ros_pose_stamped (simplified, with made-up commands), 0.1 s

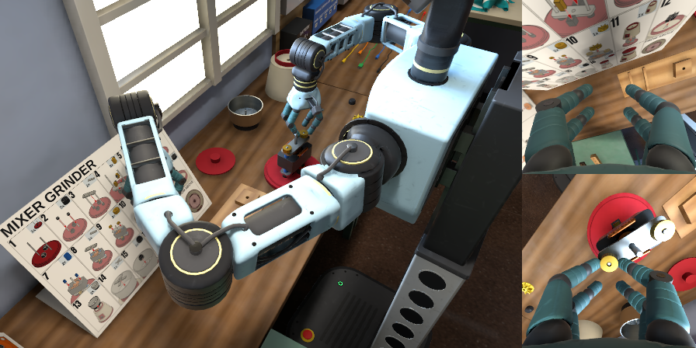R 350 -95 136, 0 0 -100, 58 81 0, 22, tips 18 -18 132, 19 20 131, -19 18 131, -19 -18 131. L 426 358 200, -1 0 -100, -23 -97 0, 43, tips 19 30 131, 19 -30 131, -19 -29 131, -19 30 131. Base. Camera -69 674 815, 42 -57 -70, -81 -58 0
right_pose: {position: {x: 0.3497, y: -0.0954, z: 0.1355}, orientation: {x: 0.305, y: 0.952, z: 0.000, w: 0.001}}
right_gripper: {position: 0.0218}
right_thumb: {thumb_x: 0.0183, thumb_y: -0.0184, thumb_z: 0.1316}
right_index: {index_x: 0.0186, index_y: 0.0196, index_z: 0.1315}
right_middle: {middle_x: -0.0186, middle_y: 0.0177, middle_z: 0.1310}
right_ring: {ring_x: -0.0186, ring_y: -0.0180, ring_z: 0.1306}
left_pose: {position: {x: 0.4263, y: 0.3582, z: 0.2004}, orientation: {x: 0.993, y: -0.117, z: -0.005, w: 0.001}}
left_gripper: {position: 0.0431}
left_thumb: {thumb_x: 0.0187, thumb_y: 0.0297, thumb_z: 0.1312}
left_index: {index_x: 0.0186, index_y: -0.0296, index_z: 0.1311}
left_middle: {middle_x: -0.0186, middle_y: -0.0294, middle_z: 0.1307}
left_ring: {ring_x: -0.0186, ring_y: 0.0296, ring_z: 0.1309}
base: {forward: 0.0000, left: 0.0000, turn_left: 0.000}

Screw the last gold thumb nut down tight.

right_pose: {position: {x: 0.3419, y: -0.1011, z: 0.1361}, orientation: {x: 0.533, y: 0.846, z: 0.002, w: 0.004}}
right_gripper: {position: 0.0060}
right_thumb: {thumb_x: 0.0183, thumb_y: -0.0134, thumb_z: 0.1296}
right_index: {index_x: 0.0186, index_y: 0.0106, index_z: 0.1285}
right_middle: {middle_x: -0.0186, middle_y: 0.0107, middle_z: 0.1290}
right_ring: {ring_x: -0.0186, ring_y: -0.0110, ring_z: 0.1286}
left_pose: {position: {x: 0.4262, y: 0.3580, z: 0.2004}, orientation: {x: 0.993, y: -0.117, z: -0.005, w: 0.001}}
left_gripper: {position: 0.0432}
left_thumb: {thumb_x: 0.0187, thumb_y: 0.0299, thumb_z: 0.1312}
left_index: {index_x: 0.0186, index_y: -0.0299, index_z: 0.1311}
left_middle: {middle_x: -0.0186, middle_y: -0.0289, middle_z: 0.1307}
left_ring: {ring_x: -0.0186, ring_y: 0.0298, ring_z: 0.1309}
base: {forward: -0.0001, left: -0.0001, turn_left: 0.000}
